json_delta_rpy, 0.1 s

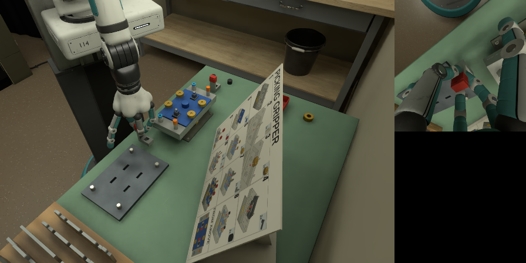R 384 -19 60, 2 0 -100, 93 37 1, 5, tips 0 -10 147, 90 -29 145, 6 9 146, -6 9 147, -89 -29 145. Base. Camera 938 -186 636, -57 38 -73, 57 82 -2

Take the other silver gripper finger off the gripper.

{"arm": {"position": {"x": 0.3, "y": -0.2, "z": -5.7}, "rotation": {"roll": -0.1, "pitch": -0.6, "yaw": 0.2}, "grip": 0.00}}
